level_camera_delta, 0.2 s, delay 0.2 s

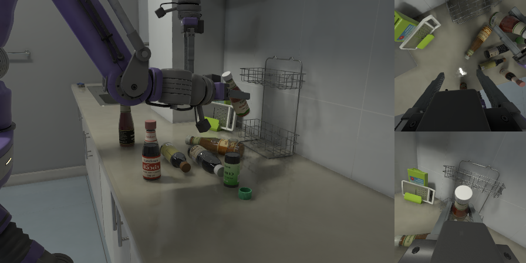R 110 134 825, 65 19 74, 76 -16 -63, 38. L -24 70 938, 0 100 0, 15 0 -99, 80. Camera 303, 0 27 96, 100 -1 0

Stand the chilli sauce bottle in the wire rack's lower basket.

R515503506501501499491 L500500500
